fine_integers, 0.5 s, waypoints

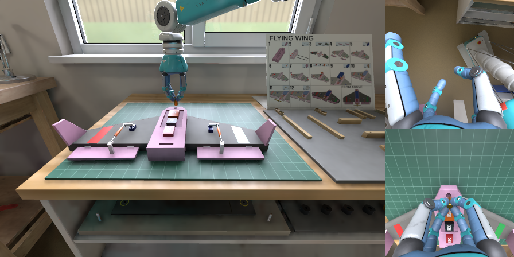R 605 -309 79, 0 0 -100, -99 -16 0, 8, tips 0 -11 123, 11 0 123, 0 11 123, -11 0 123. L 398 253 196, 0 0 -100, 24 -97 0, 26, tips 0 20 123, 96 0 108, 0 -19 123, -93 0 111. Base. Head -36 28. Camera 151 -53 233, 72 -52 -46, -58 -81 0
60521,-30919,7928,23874,-20385,-41,817,0,-1060,12307,1102,0,12326,0,1098,12323,-1077,0,12317,39764,25335,19641,31173,3804,-18,2597,0,1989,12319,9588,0,10843,0,-1948,12333,-9313,0,11128,0,0,0,-6211,4815

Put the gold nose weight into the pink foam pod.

60863,-30807,5652,23929,-20461,-476,0,0,-673,12097,588,-100,12100,0,552,12052,-586,-100,12102,39763,25344,19629,31173,3803,-17,2562,0,1998,12319,9595,0,10835,0,-1958,12330,-9644,0,10809,-2,0,0,-6191,4815
